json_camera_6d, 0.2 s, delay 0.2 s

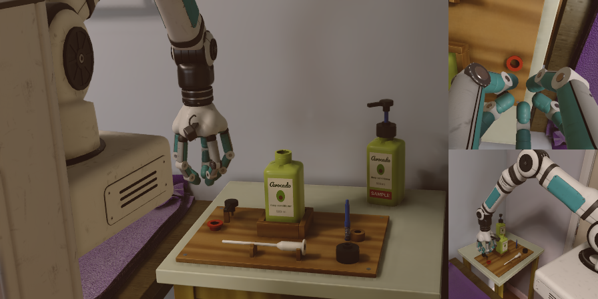R -41 53 1470, 6 95 30, -47 -24 85, 25, tips 0 -24 144, 18 -6 143, 11 15 143, -11 15 143, -18 -6 143. Base. Camera 595, -6 -95 -30
{"arm": {"position": [-0.041, 0.053, 1.470], "rotation": [-0.879, 0.195, -0.435, -0.472, -0.238, 0.849], "gripper": 0.025, "thumb": [0.000, -0.024, 0.144], "index": [0.018, -0.006, 0.143], "middle": [0.011, 0.015, 0.143], "ring": [-0.011, 0.015, 0.143], "little": [-0.018, -0.006, 0.143]}, "base": [0.000, 0.000, 0.000]}

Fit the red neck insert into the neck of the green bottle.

{"arm": {"position": [-0.027, 0.108, 1.485], "rotation": [-0.879, 0.191, -0.436, -0.473, -0.235, 0.849], "gripper": 0.039, "thumb": [0.000, -0.028, 0.147], "index": [0.027, -0.009, 0.147], "middle": [0.016, 0.022, 0.147], "ring": [-0.017, 0.023, 0.147], "little": [-0.027, -0.009, 0.147]}, "base": [0.000, 0.000, 0.000]}
